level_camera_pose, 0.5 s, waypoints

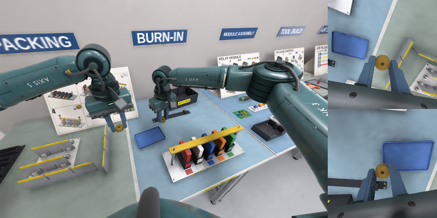R -5 371 403, 0 100 1, -79 0 -62, 25. L -150 283 269, 0 100 1, -88 1 -48, 27. Base. Camera 483, 0 62 79, 100 0 0
R499593351500600501421500438025 L462571317500600501412501452027 B500500500

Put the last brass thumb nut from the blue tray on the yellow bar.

R541581343501600500412501452012 L499573310501600500447500415012
